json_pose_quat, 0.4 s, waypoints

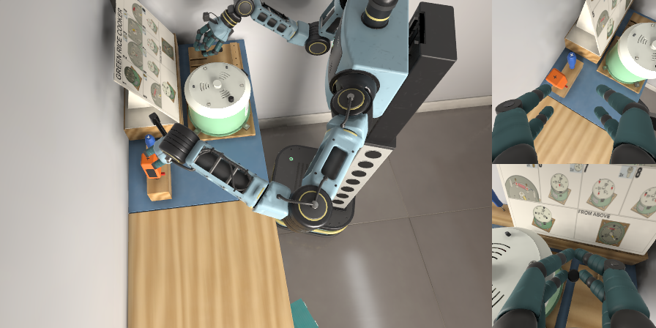R 564 -122 971, 62 40 -67, 54 -84 1, 0, tips 19 -6 131, 19 7 130, -19 15 132, -19 -16 131. L 522 358 1101, 37 -33 -87, -66 -75 0, 63, tips 19 39 131, 19 -40 131, -19 -39 131, -19 40 131. Base. Camera 242 768 1971, 7 -42 -90, -98 -19 2
{"right": {"position": [0.564, -0.122, 0.971], "rotation": [0.112, -0.877, -0.259, -0.389], "gripper": 0.000, "thumb": [0.019, -0.006, 0.131], "index": [0.019, 0.007, 0.130], "middle": [-0.019, 0.015, 0.132], "ring": [-0.019, -0.016, 0.131]}, "left": {"position": [0.522, 0.358, 1.101], "rotation": [0.091, 0.904, -0.340, 0.241], "gripper": 0.063, "thumb": [0.019, 0.039, 0.131], "index": [0.019, -0.040, 0.131], "middle": [-0.019, -0.039, 0.131], "ring": [-0.019, 0.040, 0.131]}, "base": [0.000, 0.000, 0.000]}

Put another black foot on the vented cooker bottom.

{"right": {"position": [0.566, -0.013, 0.995], "rotation": [0.126, -0.866, -0.289, -0.388], "gripper": 0.001, "thumb": [0.019, -0.004, 0.130], "index": [0.019, 0.004, 0.130], "middle": [-0.019, 0.008, 0.130], "ring": [-0.019, -0.011, 0.130]}, "left": {"position": [0.523, 0.358, 1.101], "gripper": 0.062, "index": [0.019, -0.039, 0.131]}}
